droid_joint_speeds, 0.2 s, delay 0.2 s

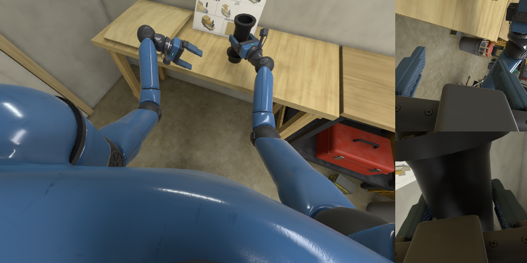R joints -9 42 65 61 -33 123, 835 17 964, 79 61 0, -61 79 0, 79. L joints 18 40 82 64 -106 17, 661 198 923, 25 -83 -51, -4 -53 85, 94. Torso joints 487. Base. Camera 89 17 1391, 40 12 -91, 28 -96 0

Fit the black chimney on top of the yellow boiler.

[0.00, 0.00, 0.00, 0.00, 0.00, 0.00, 0.26, 0.00, 0.00, 0.00, 0.00, 0.00, 0.00, 0.00, 0.000, -0.005, -0.070, -0.13]
